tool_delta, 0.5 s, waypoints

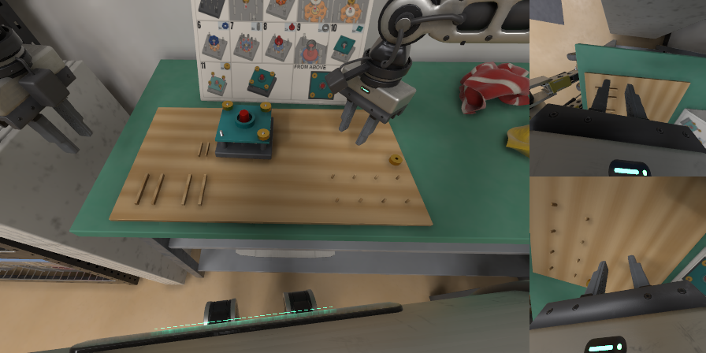R 182 322 329, 0 100 0, -57 0 82, 37. L -313 264 255, 0 100 0, 14 0 99, 28. Base. Head -6 56. Camera 390, 0 83 56, 100 0 0

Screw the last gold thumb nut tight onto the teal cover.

R434415526500500458500 L500500500500500500499 B500500500
